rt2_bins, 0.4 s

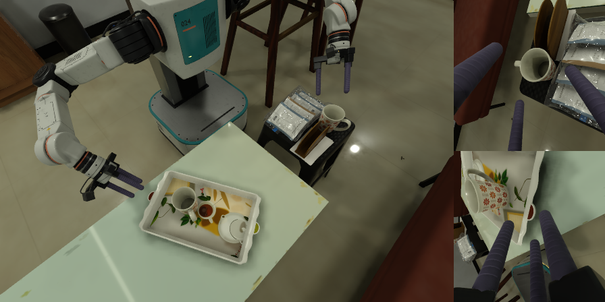R 372 -519 80, 58 34 -74, 11 -93 -34, 46. L 622 209 200, 57 -47 -67, -81 -46 -37, 105. Camera 781 -451 742, -39 33 -86, 68 73 -3

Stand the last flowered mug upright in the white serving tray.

0 128 128 128 128 128 128 154 133 124 121 128 128 128 24
